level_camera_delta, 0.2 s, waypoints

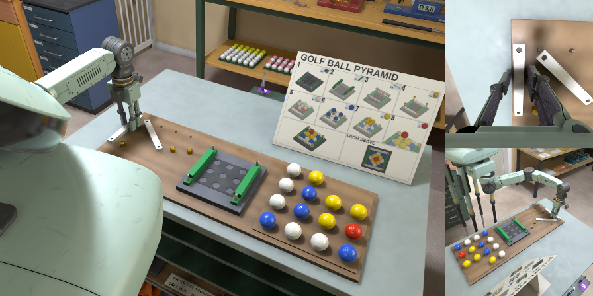R -278 672 926, 0 100 0, 90 0 -43, 33. Base. Camera 703, 3 64 77, 100 -4 0

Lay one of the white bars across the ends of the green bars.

R500500500500500500467 B499500500
